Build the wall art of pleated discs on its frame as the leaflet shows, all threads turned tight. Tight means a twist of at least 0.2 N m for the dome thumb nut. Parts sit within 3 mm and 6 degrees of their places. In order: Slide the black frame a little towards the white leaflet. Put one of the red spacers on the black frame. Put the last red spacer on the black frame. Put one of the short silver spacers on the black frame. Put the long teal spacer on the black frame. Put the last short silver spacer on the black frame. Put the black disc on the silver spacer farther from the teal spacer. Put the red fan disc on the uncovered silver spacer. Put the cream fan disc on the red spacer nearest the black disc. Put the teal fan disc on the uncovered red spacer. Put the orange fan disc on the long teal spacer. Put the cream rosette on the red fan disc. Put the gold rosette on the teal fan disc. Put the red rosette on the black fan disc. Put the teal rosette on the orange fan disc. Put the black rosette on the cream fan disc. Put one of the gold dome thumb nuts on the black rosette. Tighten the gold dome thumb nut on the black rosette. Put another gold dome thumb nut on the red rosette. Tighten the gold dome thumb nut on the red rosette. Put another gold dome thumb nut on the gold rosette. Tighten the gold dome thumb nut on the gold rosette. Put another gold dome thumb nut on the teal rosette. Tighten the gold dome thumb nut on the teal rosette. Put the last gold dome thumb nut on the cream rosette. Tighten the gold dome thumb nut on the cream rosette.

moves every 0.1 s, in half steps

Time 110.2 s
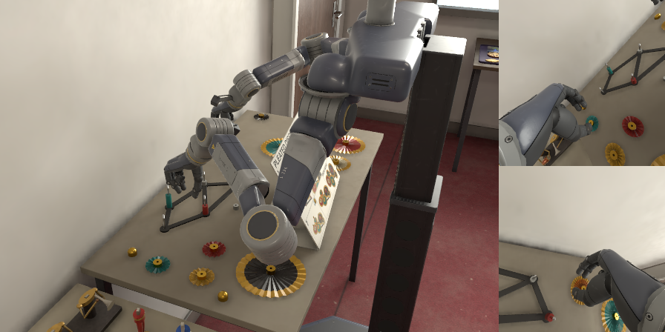C530 R477694633500600500437500578027t515526624i524568625m506568625r490540566l479539559e559629659 L459681525500600499579500438033t515477624i524429625m506429625r490460566l479461560e507651439

R569482576500520500500e576480524 L532518556500536500500
R570482578499522498500e580486519 L532520556502536499500
R572484577499522498500e578486513 L532522556502536499500
R570484578502520499500e578484509 L530522557501536502500
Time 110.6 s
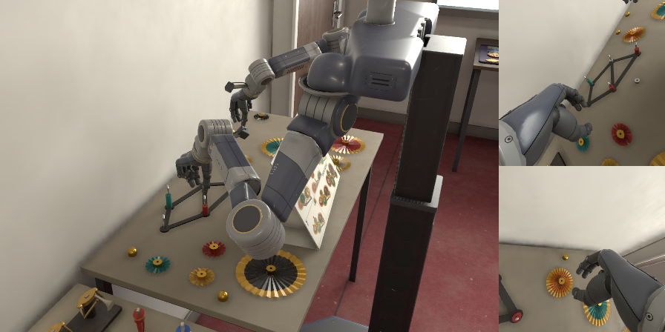C530 R494690652500600499452501588027t515526624i524568625m506568625r490540566l479539559e577625664 L466687540500600499555499417033t515477624i524429625m506429625r490460566l479461560e501651444

R570484578502520499500e577482504 L530522557501536502500
R571486578500522500500e574484499 L532522556502538499500
R569486576500522500500e572482496 L532524556500538500500
R571486575500520500500e568484491 L530526557500536500500
